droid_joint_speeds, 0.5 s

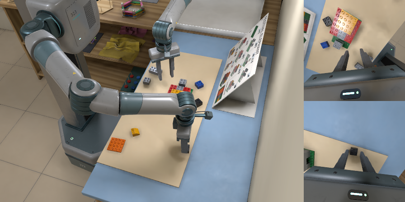R joints 92 33 -106 66 -83 76 18, 749 -295 50, 0 0 -100, 25 -97 0, 46. L joints 92 16 -95 105 90 -85 42, 536 -7 103, 1 0 -100, -73 -68 0, 46. Torso joints 648. Camera 1011 -942 1142, -34 56 -76, 90 43 -8

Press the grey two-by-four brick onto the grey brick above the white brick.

[-0.01, 0.00, 0.00, -0.01, 0.00, -0.01, 0.00, 0.64, -0.04, 0.21, -0.05, 0.42, -0.11, 0.03, 0.93, 0.64, 0.009]
